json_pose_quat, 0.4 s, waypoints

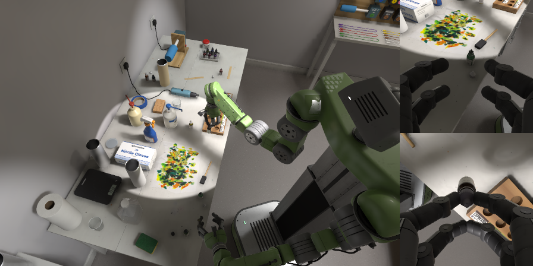R 293 -565 169, 0 10 -99, 27 -96 -10, 10, tips 19 -12 145, 18 14 146, -18 5 143, -18 -5 143. L 476 -38 179, 0 -88 -47, -100 0 0, 40, tips 18 28 147, 18 -28 147, -18 -28 147, -18 27 147. Base. Camera 611 261 1328, -16 -55 -82, -96 27 1
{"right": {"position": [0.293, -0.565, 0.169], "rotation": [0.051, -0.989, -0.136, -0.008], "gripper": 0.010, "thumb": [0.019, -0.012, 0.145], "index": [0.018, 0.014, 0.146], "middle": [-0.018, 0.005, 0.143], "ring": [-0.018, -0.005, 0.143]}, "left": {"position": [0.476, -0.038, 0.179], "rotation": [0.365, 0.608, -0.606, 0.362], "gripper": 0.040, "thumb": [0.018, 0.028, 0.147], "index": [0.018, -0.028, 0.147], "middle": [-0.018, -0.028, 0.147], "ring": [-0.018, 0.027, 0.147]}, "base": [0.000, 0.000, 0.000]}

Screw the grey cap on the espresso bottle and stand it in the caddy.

{"right": {"position": [0.216, -0.627, 0.152], "rotation": [0.004, -0.997, -0.073, 0.001], "gripper": 0.000, "thumb": [0.019, 0.017, 0.128], "index": [0.019, -0.028, 0.117], "middle": [-0.018, -0.028, 0.119], "ring": [-0.018, 0.028, 0.119]}, "left": {"ring": [-0.018, 0.027, 0.146]}}
